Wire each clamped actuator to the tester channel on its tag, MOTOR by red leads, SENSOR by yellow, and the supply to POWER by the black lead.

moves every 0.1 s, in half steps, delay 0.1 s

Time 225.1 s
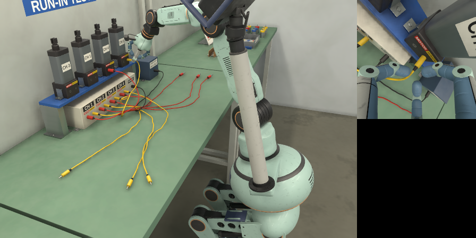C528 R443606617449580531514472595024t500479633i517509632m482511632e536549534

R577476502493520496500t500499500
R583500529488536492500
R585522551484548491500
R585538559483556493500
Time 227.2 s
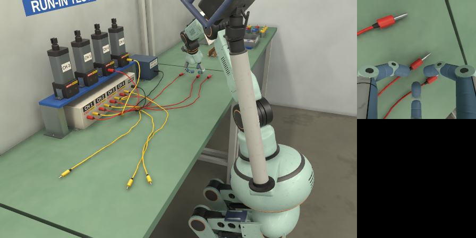C528 R521643658516590540597479508028t500478633i519511633m481511632e536557555

R501538502498502499500
R501542502
R501536502500502500500
R502528501
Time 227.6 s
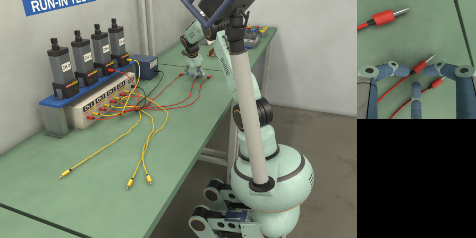C528 R521650659517591539597478507028t500478633i519511633m481511632e535559558

R500522500t500506500i496498500m504498500
R500516500
Rm503498501
R500516500t500503501m503498501
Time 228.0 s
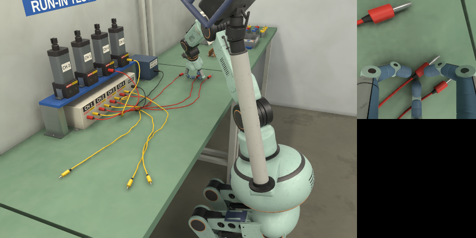C528 R521652659517590540597479507022t500484632i519511632m484509632e535559559

Rt500503500m503498501
Rt500503500m504498501
Rt500504500i500500501m504497500
Rt500504500m504497500
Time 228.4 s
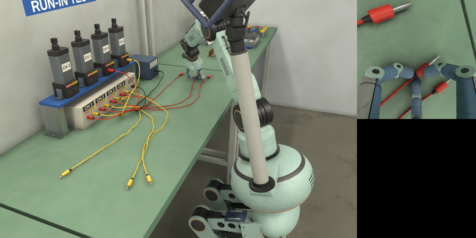C528 R521652659517590540597478507017t500487633i519512632m488507633e535559558

Rt500504500i501500501m504497500
Rt500499500m500499500
Rt500501499i497498500m502498498
Rt500502498i495497499m504497497
R502510501498500501500
R502502501
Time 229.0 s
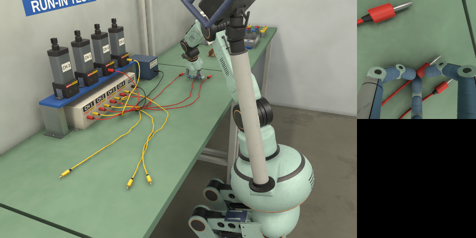C528 R521652659517590540597479507014t500490632i521512630m491506632e535559559

R502492501
R500478500
R500466500t500502499i499499500m502497498
R500460500i501500501m501498499
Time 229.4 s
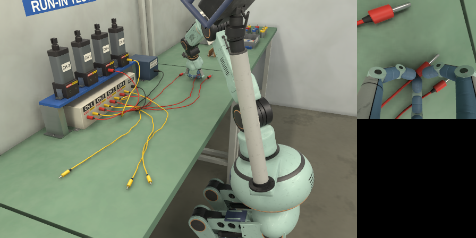C528 R521649659517591539598479507010t500490632i516510630m492506632e535558557

R500458500
R500472500
hold
hold
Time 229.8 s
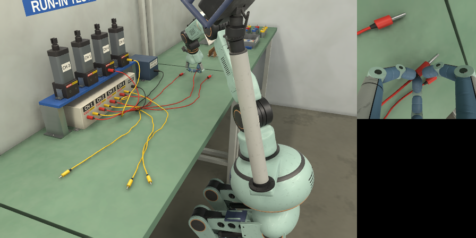C528 R521642659517591539598479507010t500490632i517510631m492506632e536557556

hold
hold
R498472499t500504498i497499499m504496497
R488446490500496500500t500506497i495497497m507495495
R460442465498476499500i494497497
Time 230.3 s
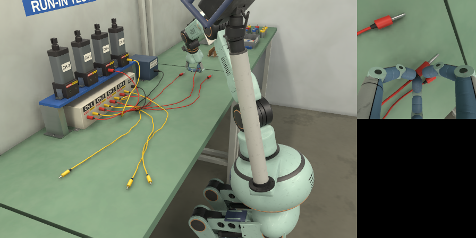C528 R521638659516591539598479507009t500490632i516510631m492506632e537556554

R431452439496454501500m507494495
R414458424496444501500t500507496i495497498m509492493
R411460421498444501500t500508495i495497498m511491491
R410462418499444502500t500510493i494496497m512490489
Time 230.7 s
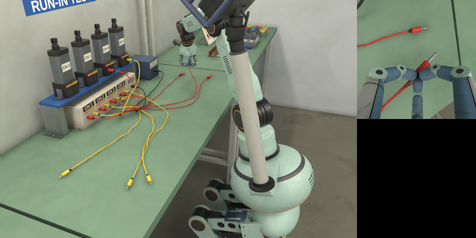C528 R505628645503591540590480539004t500492632i511506628m494507632e538550541

R410462417499442502500t500511493i494497497m513489488
R415462416499442502500t500511492i495497497m514488487
R415460414501440502500t500512492i494497497
R418460413503440503500t500512491i493497496m515487485
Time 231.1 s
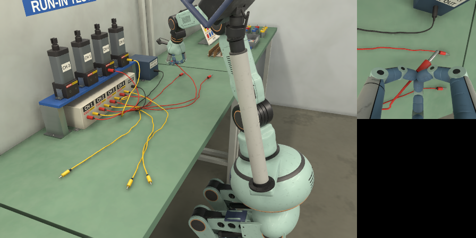C528 R486619627485591538565480573001t500493632i508504626m495508633e542546530

R418460413505440506500t500513491i493496496m516486485
R420462413507442506500t500513490i492496495m516485484
R418466419508444507500
R409484448507458506500t500514489i491496494m517485482
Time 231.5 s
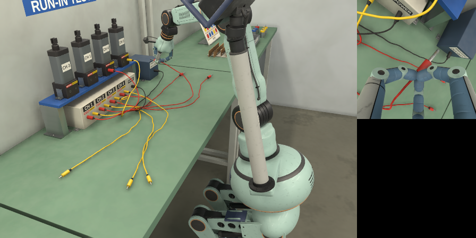C528 R467611608466588532528477593000t500494633i508504627m495508633e546544523

R407506484503474503500
R418518509
R443518516499496502500
R469512512t500513491i493497496m515486485
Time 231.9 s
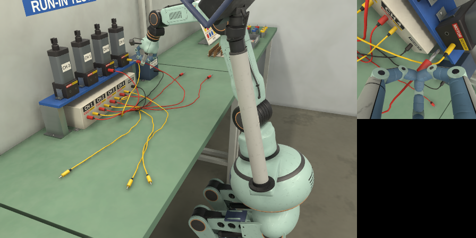C528 R449612605460587528513475596000t500494633i508504627m496508633e538547530

Rt500511492i494498497m514486487
Rt500510493i495498498m513487488
Rt500511492
hold
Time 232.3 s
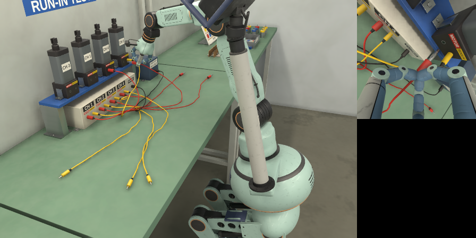C528 R447613606459587528513475596000t500494633i508504628m496508634e537548531

hold
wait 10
R488500505501500498500
R478500510499498496500
R478502510
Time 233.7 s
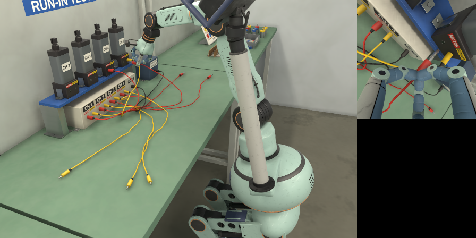C528 R445613607460587528512475596000t500494634i508504628m496508634e535549533

R486500506
R488500505
R488500505
hold
